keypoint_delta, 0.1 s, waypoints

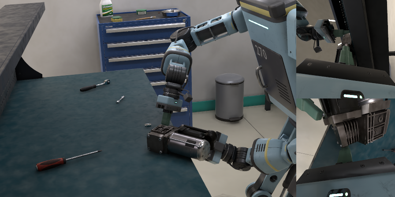R 25 659 1465, -26 91 -33, -52 -42 -74, 0. L 128 689 1436, -90 -43 7, -40 73 -55, 0. Base. Camera 697, -2 34 94, 100 5 0

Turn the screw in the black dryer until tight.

R500500500501500499501500499 L496508492500501501499502501 B500500500
